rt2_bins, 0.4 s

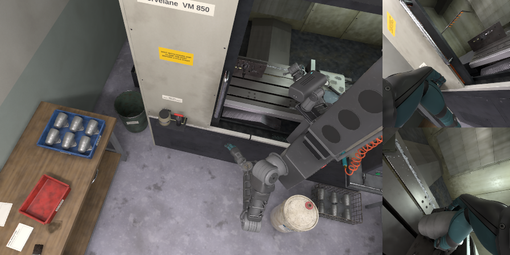R 544 -702 210, -41 -40 -82, 69 -72 1, 64, tips 18 7 125, 21 87 125, 4 85 126, -13 82 121. L 317 135 151, 42 -3 -91, -90 8 -42, 96, tips 15 12 123, 21 -106 124, 4 -106 125, -13 -107 122. Base. Camera -39 793 1877, 35 -27 -90, -55 -84 4

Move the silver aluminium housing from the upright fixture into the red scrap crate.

0 128 128 128 129 128 128 47 125 123 128 128 131 128 128 132 128 128 136 128 128 128 128 128 128 128 0 128 128 128 128 128 128 128 128 128 128 128 128 128 128 128
